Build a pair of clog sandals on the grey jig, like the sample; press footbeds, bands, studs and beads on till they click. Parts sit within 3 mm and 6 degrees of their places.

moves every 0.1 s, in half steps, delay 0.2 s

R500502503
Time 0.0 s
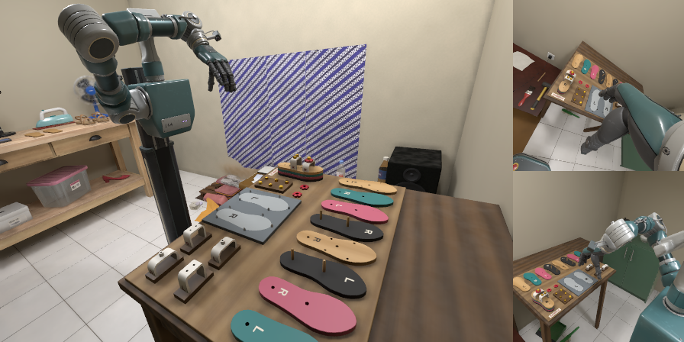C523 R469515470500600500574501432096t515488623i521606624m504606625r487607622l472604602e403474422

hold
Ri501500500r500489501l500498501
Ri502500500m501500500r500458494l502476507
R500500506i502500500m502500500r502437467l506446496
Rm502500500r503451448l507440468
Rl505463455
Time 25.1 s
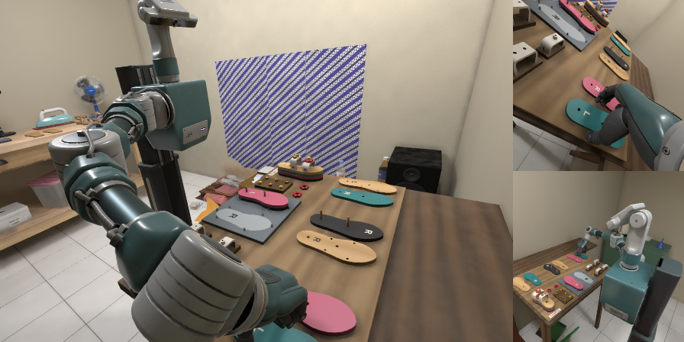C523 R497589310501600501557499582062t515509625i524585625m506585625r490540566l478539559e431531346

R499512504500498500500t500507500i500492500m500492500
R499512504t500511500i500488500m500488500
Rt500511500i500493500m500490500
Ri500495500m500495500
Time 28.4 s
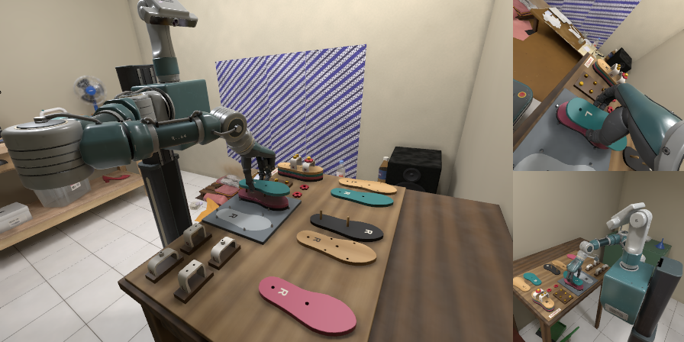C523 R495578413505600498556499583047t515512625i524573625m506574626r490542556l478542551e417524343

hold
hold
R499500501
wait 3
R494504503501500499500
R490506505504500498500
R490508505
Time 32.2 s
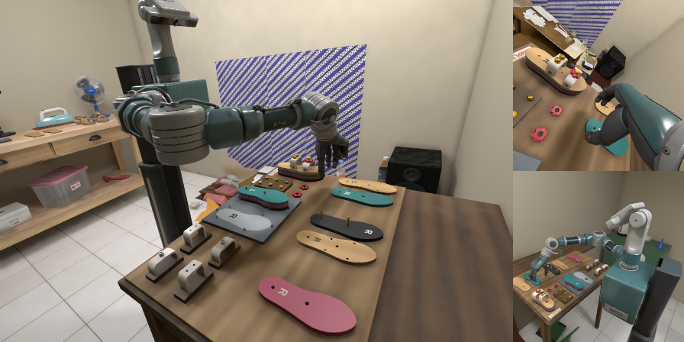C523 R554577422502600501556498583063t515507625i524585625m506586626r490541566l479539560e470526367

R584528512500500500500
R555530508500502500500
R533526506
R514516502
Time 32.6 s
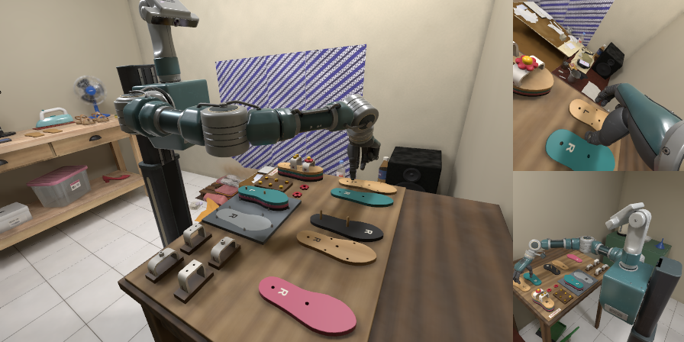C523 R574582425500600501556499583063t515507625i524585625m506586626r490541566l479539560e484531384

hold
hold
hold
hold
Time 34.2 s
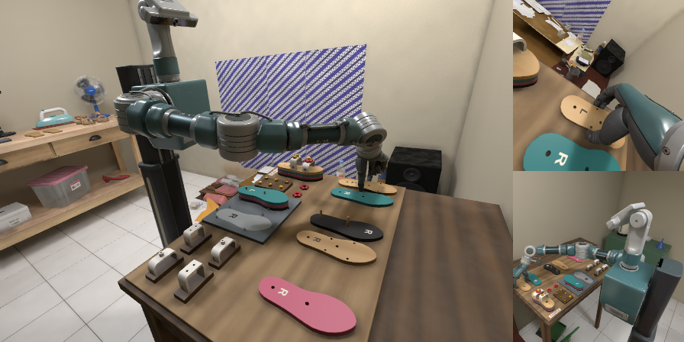C523 R578591425501600500556499583051t515510625i524574626m506577626r490541566l479539560e487536390

Rt500513499i499494499m500492498r500500497l500500497
R496510502t501518498i499492498m500491498l501500497
R496498502i499493499m500493499r500500497
R493484502t501520498i499491499m500491498r500500497l501501497e497488489
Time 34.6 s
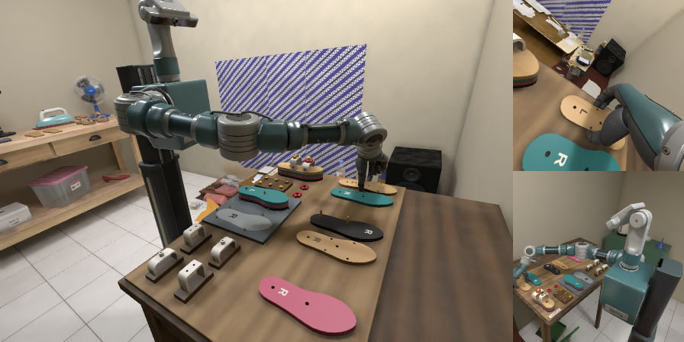C523 R578591425500600500556500583048t515510624i524572625m506574625r490540563l479539557e487536390

R479466499
R453452495r500500497l500500498
R423452489500500497500r500501497l500500498
R397458484e424472400
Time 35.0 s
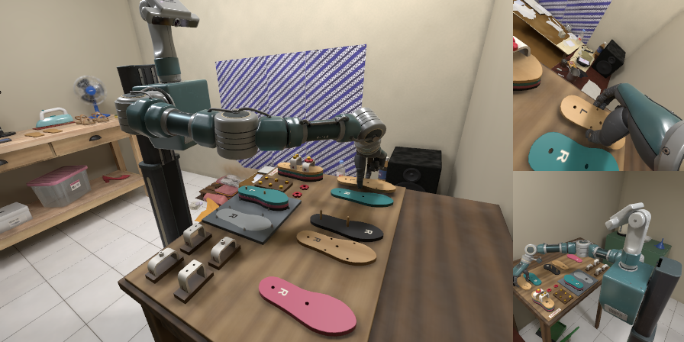C523 R574586425500600500556499583048t515511624i524572626m506575625r490540560l479540554e483533383

R382466483499500499500e411470401
R375470485r500501498l500501498e409472413
R372476485e405478423
R373480484500500500500
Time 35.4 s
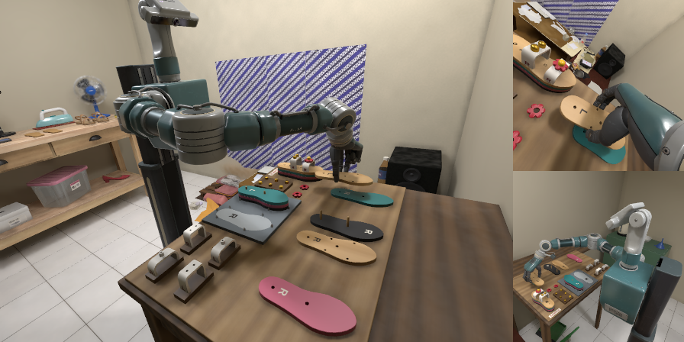C523 R554580421502600500556499583048t515511624i524572626m506575625r490541558l479540553e471528367

R372484482r499501499l500501499
R372486482497500500500
R372490482e391492456
R376494483e393494466
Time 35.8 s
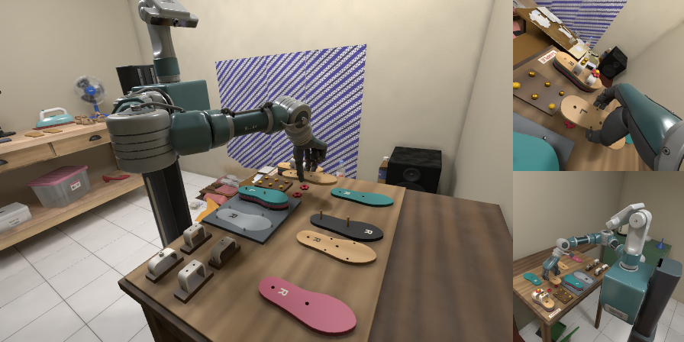C523 R528576417503600500556498583048t515511624i524572626m506575625r490542556l478541551e450524352

R390502486500498500500e396498474
R409508489
R437514491499500501500
R462516494
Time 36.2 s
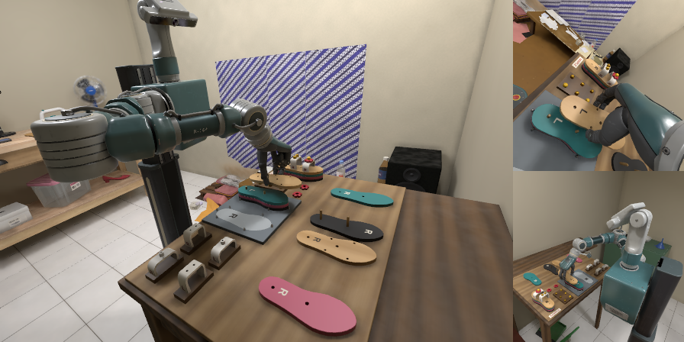C523 R504575414504600500556498583048t515511624i524572626m506575625r489543556l478541551e427523345

R482514499
hold
hold
hold
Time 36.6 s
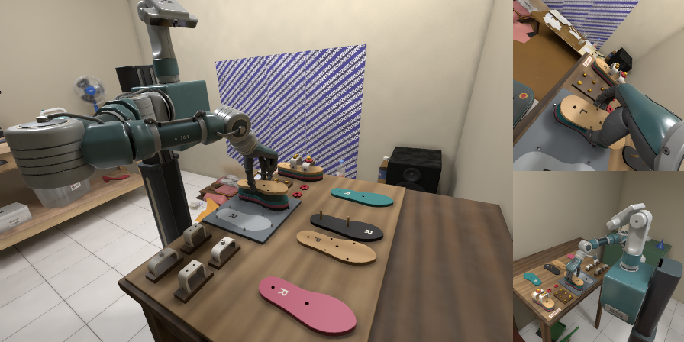C523 R496578412503600499556499583048t515511624i524572626m506575625r489543556l478541551e418524344

R500504503503500503500
R500508500506500505500
R500508500
R499506501
R499506504
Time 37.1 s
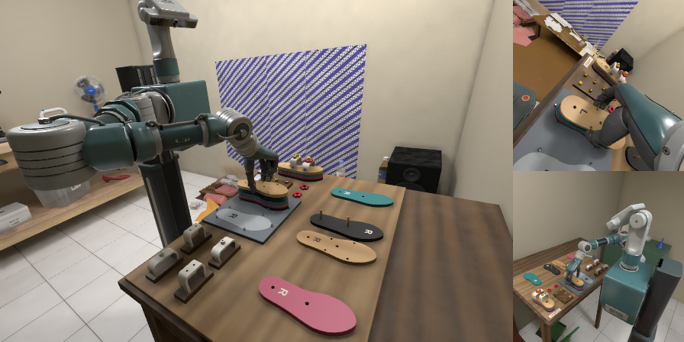C523 R497579412500600502556498583048t515511624i524572626m506575625r489543556l478541551e418525344

R499508504
R500510503
R499510501
R499508501
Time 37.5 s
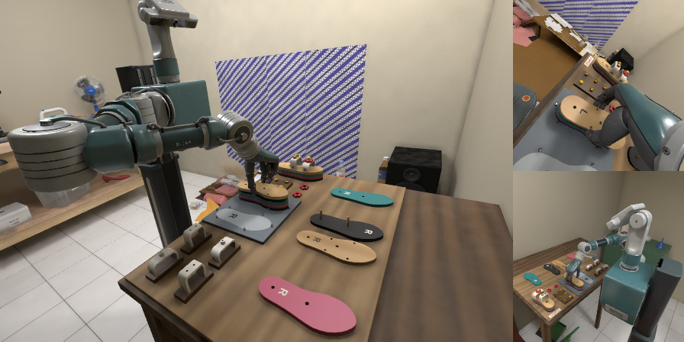C523 R497581412500600502556498583048t515511624i524572626m506575625r489543556l478541551e418525344

hold
hold
hold
R500500503t500510499i500495499m500495499
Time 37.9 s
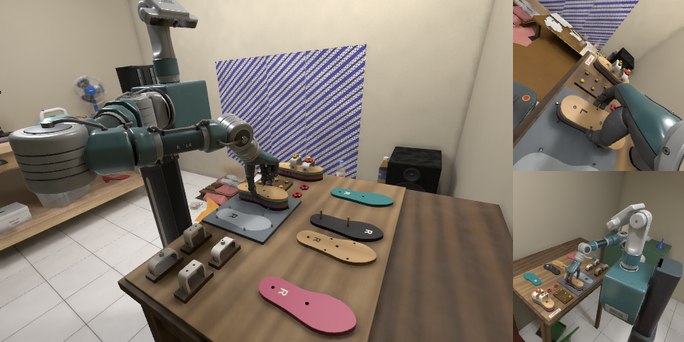C523 R497582412500600502556498583048t515511624i524572626m506575626r489543556l478541551e418526344

R500502503t499500500i500499500m500499500
Rt500499500i500501500m500501500
R499500501t500499500i500502500m500502500
R499486501t500499500i500503500m500503500
R497474503t500509500i499495499m500496499r501498510l501498509
R496476504t501526496i499486497m499487496r501498508l501498507
R492488506t503540490i498479494m499480493r500499503l501500503
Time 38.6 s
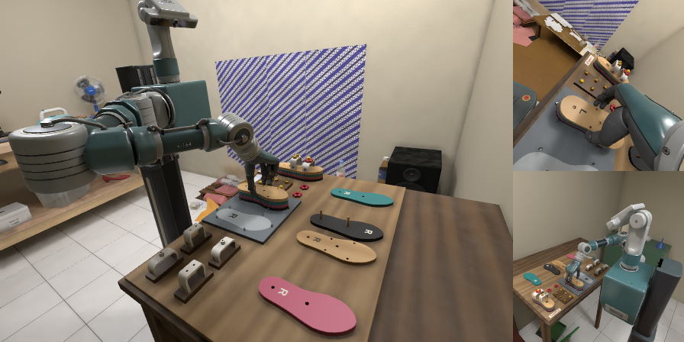C523 R496580412500600502556498583050t515510624i524574626m506577625r490542558l478540553e418525344

R490496505t500499501i500501501m500501501r500500503l500500503
R490498505t499490504i501503503m501502504
R490498505t498491504i501504503m501502504
R490500505497500500500t499503501
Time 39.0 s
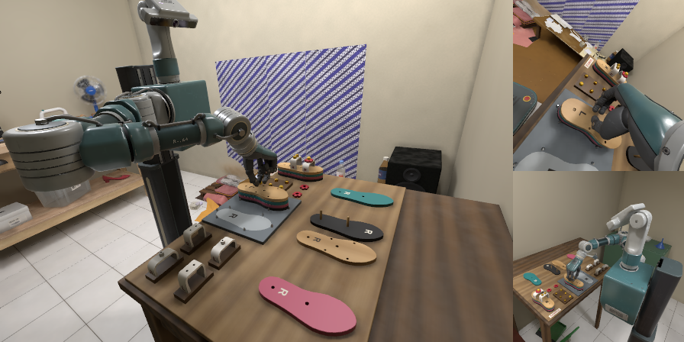C523 R495578412500600502556498583025t516527624i523565625m506568625r490540565l479539559e417525343

R490500505t500509499i500496499m500497499
R490500505t502523493i499489497m499489496r500500498l500500498
R490502505499500501500t501507498i500497499m500497499r500500499l500500499
R490504505t500495501i500504501m500501501r500500501
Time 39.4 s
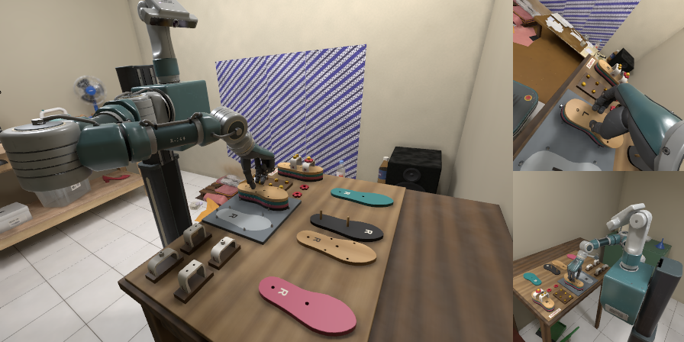C523 R493578413500600501556499583016t515532624i523561625m507564625r490541566l479539560e416525343

R495512506t499488504r500500501l500500501
R497522503e496500499
R500526503
R499530501
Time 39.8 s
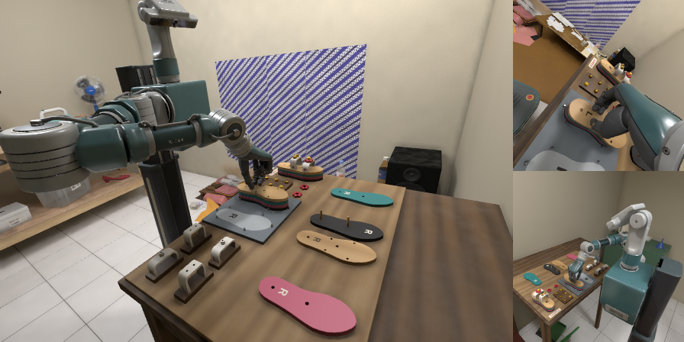C523 R492580413500600500556500583015t515532624i523562625m506562625r490541566l478539559e415525343

R500534500
R500538500t499498501i501501501
hold
Rt499498501
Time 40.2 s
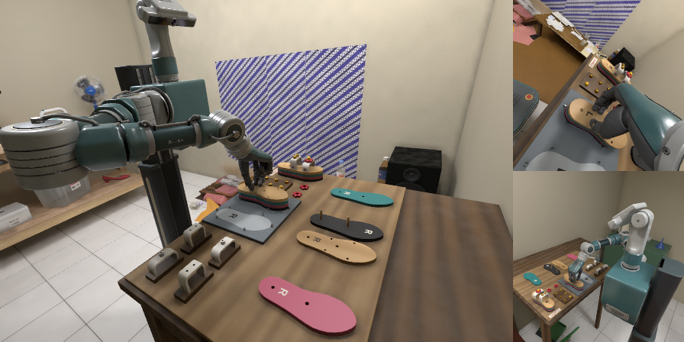C523 R492580413501600500557500582016t515532624i523562625m506563625r490541566l478539560e416525343

Rt499498501
hold
R499536499t499495501i501506501m500503500
R499524499t498495501
R499510499t498494501i500507501
R497498500i500507501
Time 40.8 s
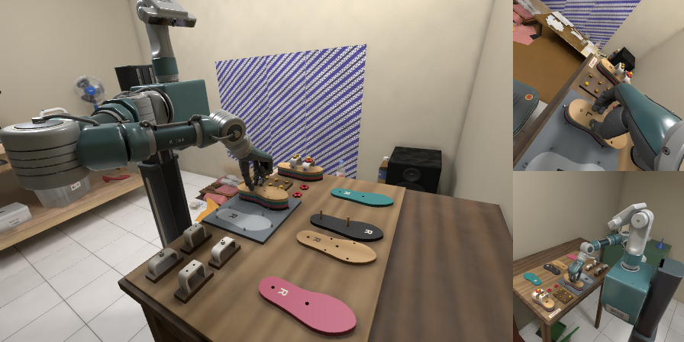C523 R492580413500600500557500582017t516531624i524562625m506564625r490541566l478539560e416525343

R500488500t498490501i500510501m500503500
R506476497t499485501i500514501m500508501
R514468491t500487500i500512500m500513501
R537470475t501487499i500512499m500516500
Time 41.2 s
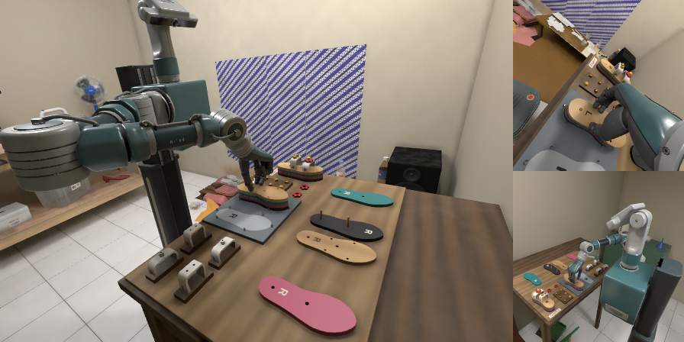C523 R493578413499600500556500583034t514522625i524573626m506569625r490541566l478539560e416524343

R563476455t501491499i500509499m500513499
R584484439i500505500e540494504
R596492428m500503500e550500505
R603498424e561502510
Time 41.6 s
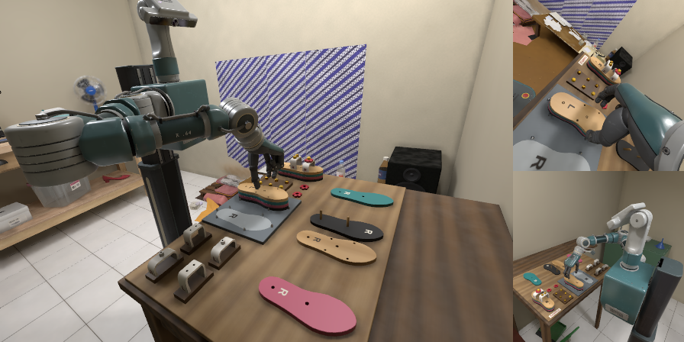C523 R504573404500600500556500583062t515509624i524586625m506585625r490541566l478539560e421523344

R602506423
R600510424
R598514427500500497500
R587522436e572516526
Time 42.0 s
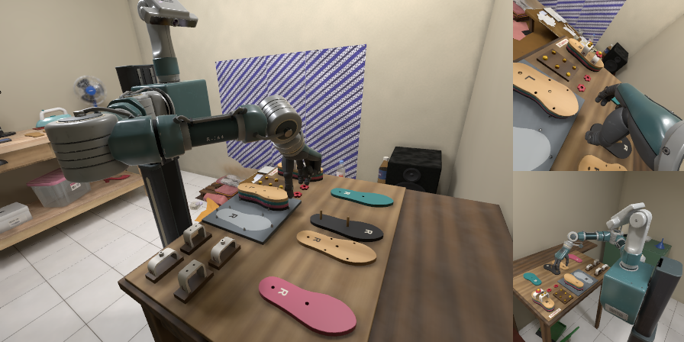C523 R526574387500600500556500583063t515508624i524586626m506586625r490541566l478539560e436524347

R572526446e563512526
R548528463
R528526479
R512514492
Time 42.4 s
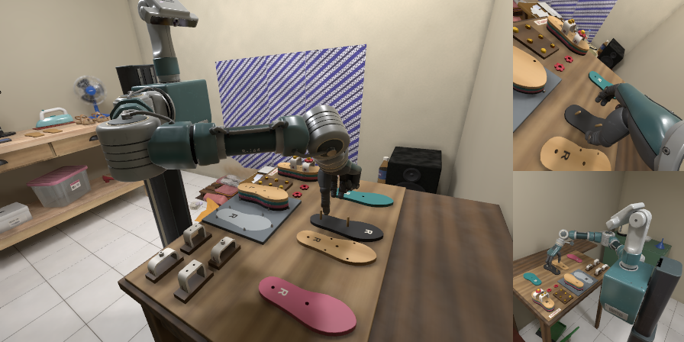C523 R540578376501600501556499583063t515508624i524586626m506586625r490541566l478539560e446527351

R503506500500502500500
hold
hold
R502528504
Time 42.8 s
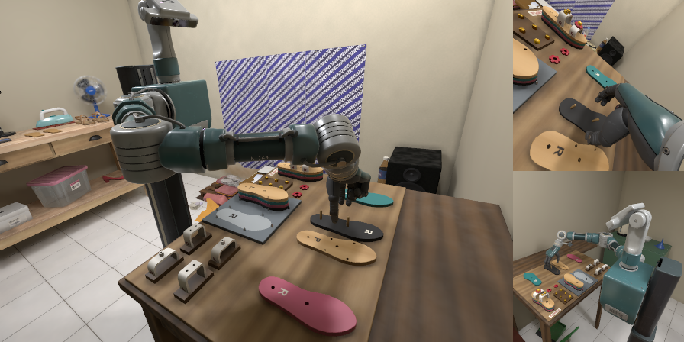C523 R543581374501600501557499582063t515508624i524586626m506586625r490541566l478539560e450529353

R504554504
R503554503
R501530501
R497518503
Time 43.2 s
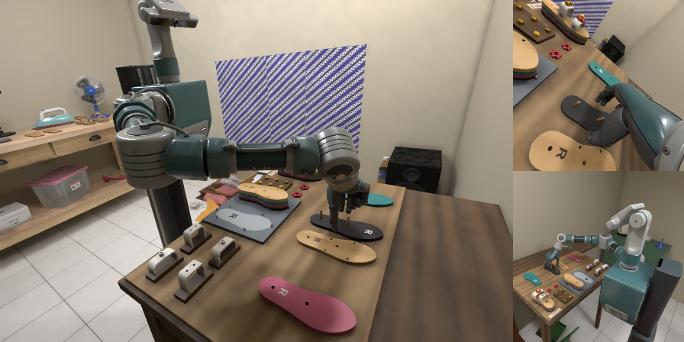C523 R543588374500600501557499582063t515508624i524586626m506586625r490541566l478539560e451532353

R497518503t500504500i500498500m500497500
R499514501t500510500i500492500m500492500
R499512501t500513501i500488500m500488500
Ri500488500m500488500
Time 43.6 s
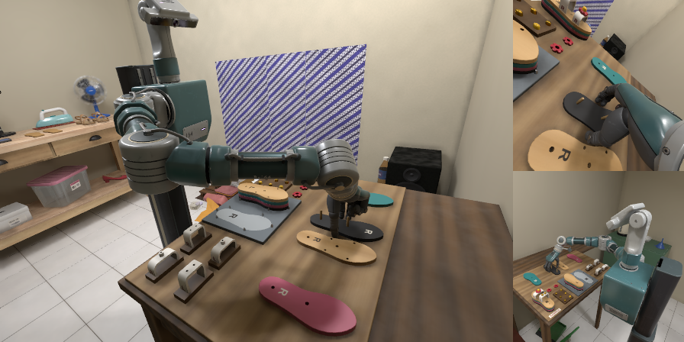C523 R544592374501600501557499582062t515508624i524585626m506585625r490541566l478539560e451534354

Ri500495500m500495500
Rt500500499m500499499
Rt500507499i500498499m500496498r500500499l501500499
Rt500515498i499495499m500493498r500500497l501500497
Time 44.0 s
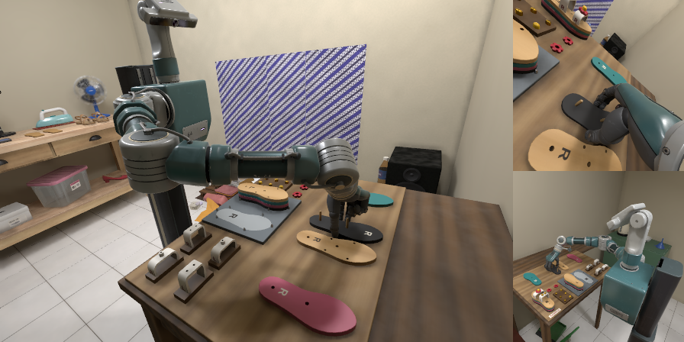C523 R544591374500600500557500582051t516509625i524575626m507577626r490541566l478539560e452534354

R497510503t500520498i499494499m499492498
R497500503t500519498r500500497l501500497
R496484504t500520498i499492499m500491498r500500497l500500498
R486460506t501520498m500490498l500500498e483476489
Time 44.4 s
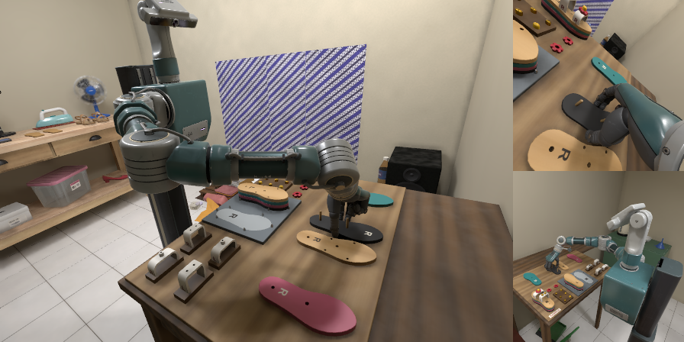C523 R544592374500600500557499582050t515510624i524574625m506576625r490540563l479539557e452534354

R469438510r500500497l500500498
R438434516499500499500
R409444525499498499500r499500497l500501498
R388460530e394478464
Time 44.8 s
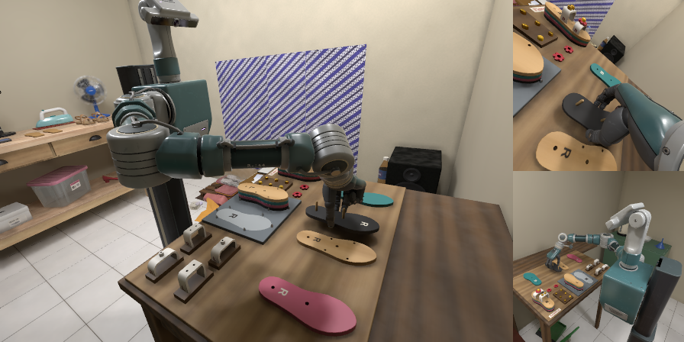C523 R540584375501600501557499582049t515511624i523574625m506576625r491540560l479539554e448530352

R378476532499500499500
R377488533t500519498i500491499r500501499l500501498
R375496534499500499500
R375506534
